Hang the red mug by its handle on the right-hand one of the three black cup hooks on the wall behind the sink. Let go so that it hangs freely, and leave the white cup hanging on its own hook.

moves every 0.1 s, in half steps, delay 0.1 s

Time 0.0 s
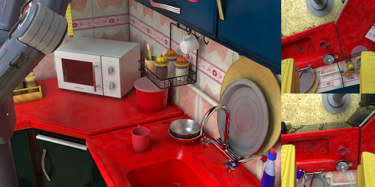C525 R437592562499600500482500598111e439567483 L444557629500600500482500598110e380540669

hold
R505512505
R512532515500504500500
R523556525500512500500
R533576534500522500500
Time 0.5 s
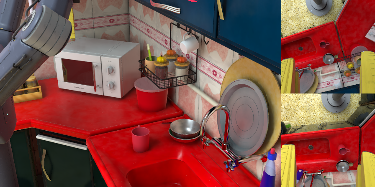C525 R439599565499600500486500599111e444571485 L444557630500600500482500598110e380540669

R537586540500530500500
R540586543500536500500
R542584545502538500500
R544582545502538500500
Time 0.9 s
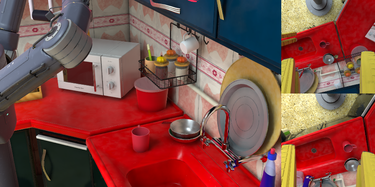C525 R448618575499600500512500599111e455582492 L444557629500600500482500598110e380540668

R546582543502538498500
R544580545502538498500e541560537
R544580545502538500500
R548580544500538500500
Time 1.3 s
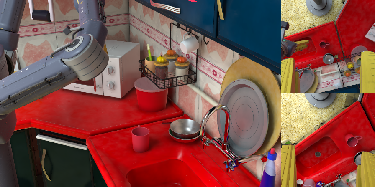C525 R458635584499600500540500592111e464595501 L444557630500600500482500598110e380540668

R548578544500538498500
R546578547502538498500
R548580546502538498500
R548580544502538498500e523564539
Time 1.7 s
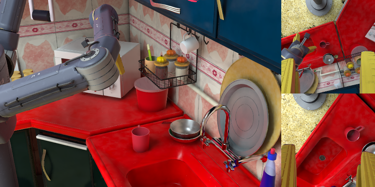C525 R468653594499600500565500576111e469607509 L444557629500600500482500598110e380540668

R546578545502538498500e521566540
R548578544502538500500
R548580544502538500500
R548582542500538498500
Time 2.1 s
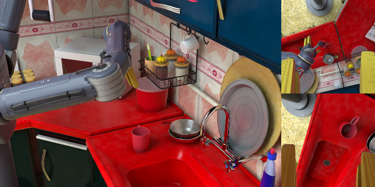C525 R478671604499600500584501554111e473621519 L444557629500600500482500598110e380540668

R546582543500538498500
R545582541502538498500
R543586539502538498500e503570538
R541586535502538498500e501572538
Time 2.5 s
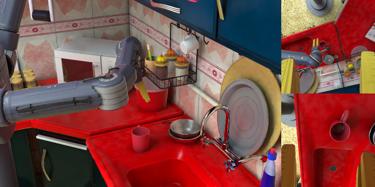C525 R488689613499600500596501528111e475634528 L444557629500600500482500598110e380540668

R534582530502532498500e498566533
R527574521500524498500e497556525
R518562514500514498500
R511548509502506498500
